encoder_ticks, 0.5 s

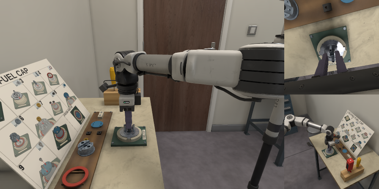R joints -51 100 94 97 81 86 -50, 765 29 60, -1 2 -100, 8 -100 -2, 20. Torso joints 622. Camera 681 565 385, 6 -93 -37, -100 -6 -1
1463,3184,3120,3156,2970,3021,1480,20,622

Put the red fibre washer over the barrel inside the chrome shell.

1451,3194,3109,3036,2954,3052,1610,60,622
